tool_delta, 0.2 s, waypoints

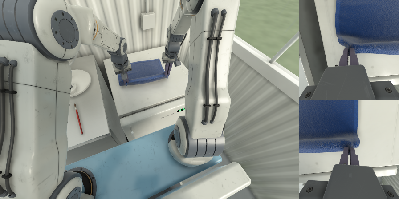R 103 508 538, -3 100 8, 99 1 16, 4. L -134 508 477, -3 98 18, 93 -3 36, 4. Camera 1447, 0 83 56, 100 0 0

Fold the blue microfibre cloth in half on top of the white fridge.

R549492501500502508501 L549503506500507493501
